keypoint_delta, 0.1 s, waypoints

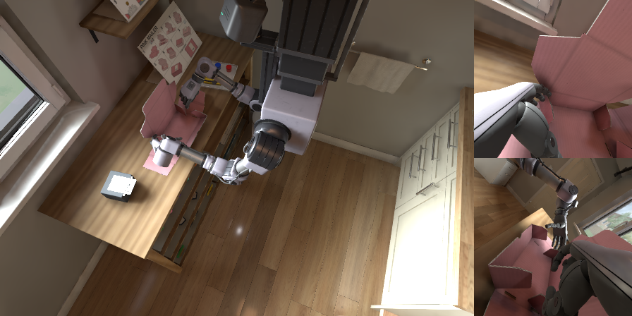R -275 1171 941, -33 94 -3, -45 -19 -87, 15, tips 16 26 108, 23 67 109, 5 43 75, -11 40 66, -27 38 59. L -370 1203 754, 36 55 75, 93 -29 -23, 96, tips 15 26 116, 27 -119 116, 5 -120 117, -17 -120 113, -43 -114 94. Base. Camera 1286, -2 88 47, 100 2 0

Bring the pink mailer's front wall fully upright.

R537514490492500491488492485t500500500i500501500m500500500r500500500l500500500 L502509498503494500506504497t500501499i501496498m500502501r500500500l500500500 B500500500
